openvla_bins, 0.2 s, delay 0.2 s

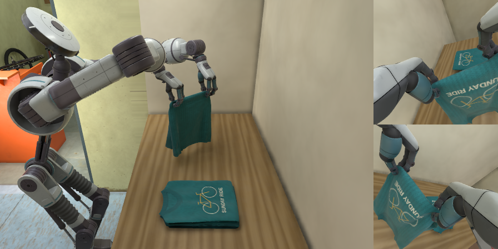R -62 -112 1455, 2 88 47, 81 26 -52, 2, tips 24 51 150, 28 75 154, 6 71 153. L 106 -172 1554, 1 88 48, -63 -37 68, 3, tips 23 -50 151, 31 -74 155, 5 -71 154. Base. Camera 994, -1 -88 -48

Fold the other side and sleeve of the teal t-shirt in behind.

128 128 128 128 128 128 0 128 128 128 128 128 128 128 128 128 128 128 128 128 128 128 0 128 128 128 128 128 128 128 128 128 119 104 123
